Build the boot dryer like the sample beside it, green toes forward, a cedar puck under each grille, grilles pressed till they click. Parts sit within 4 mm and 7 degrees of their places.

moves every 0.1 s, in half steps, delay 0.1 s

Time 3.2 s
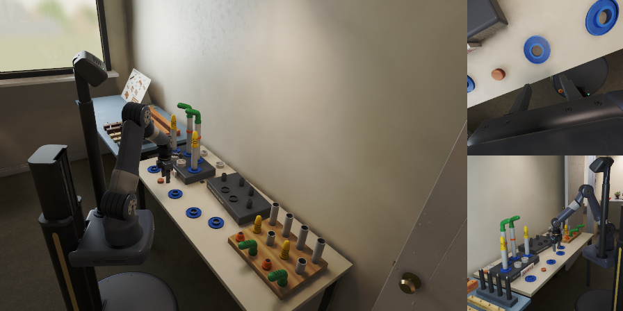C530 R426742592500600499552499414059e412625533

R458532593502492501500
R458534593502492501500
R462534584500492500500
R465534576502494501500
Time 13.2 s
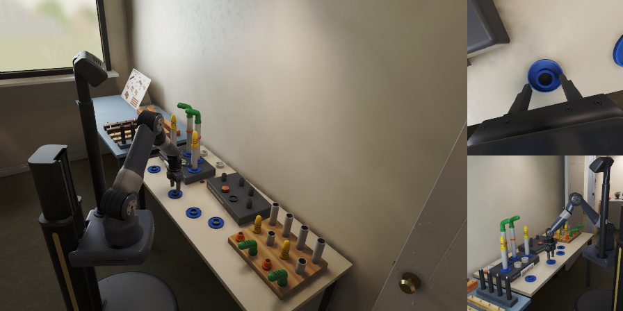C530 R437764601500600499560500420059e421640550

R499530497
R499528497
R501516498
R499506497
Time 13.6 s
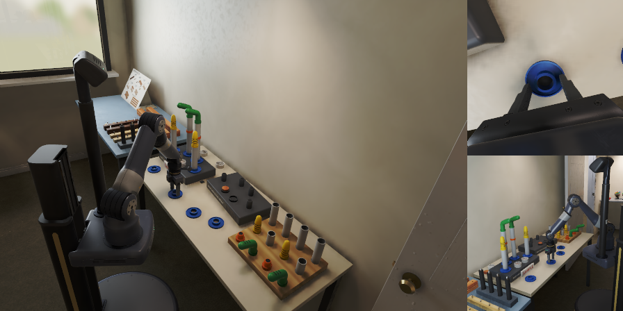C530 R437769601500600499560500420059e421643553

R501500498
hold
hold
R498498499502500501476
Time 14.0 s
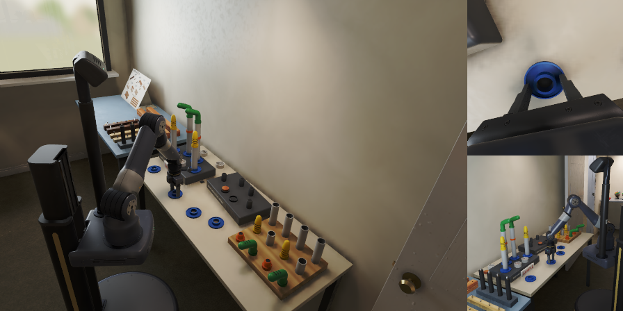C530 R437770601500600499560500420059e422644553

hold
hold
hold
hold
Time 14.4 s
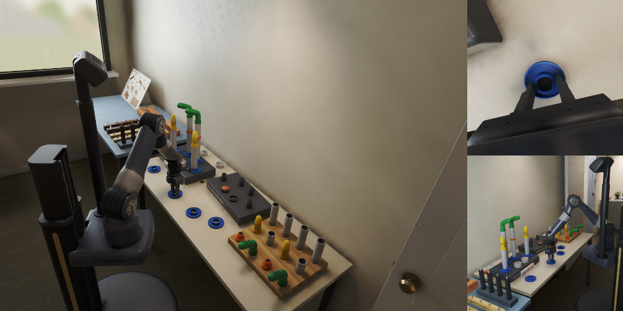C530 R437770601500600500560500420043e422644553

hold
R503488488500502500500
R508470473500506500490
R515462448500510500500
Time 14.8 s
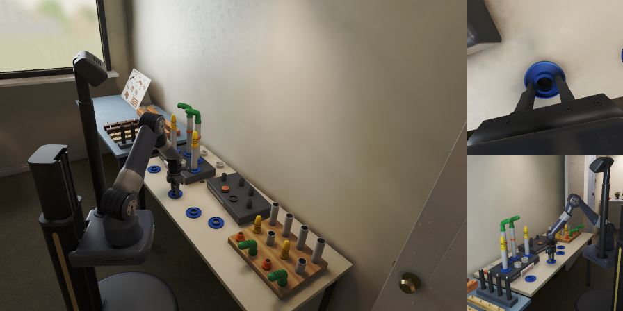C530 R437769599500600500559500420043e422643552

R523468420500514500500
R528480405500516500500
R530488401498516499500
R530490400498518499500
